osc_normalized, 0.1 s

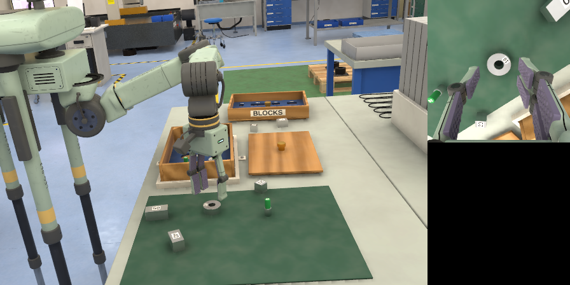R 590 -335 912, 0 0 -100, -77 64 0, 54. Base. Camera 654 -1160 1357, -5 92 -38, 100 3 -8

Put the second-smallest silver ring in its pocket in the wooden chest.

[0.000, 0.000, -0.049, 0.000, 0.000, 0.000, 0.10, 0.000, 0.000, 0.000]
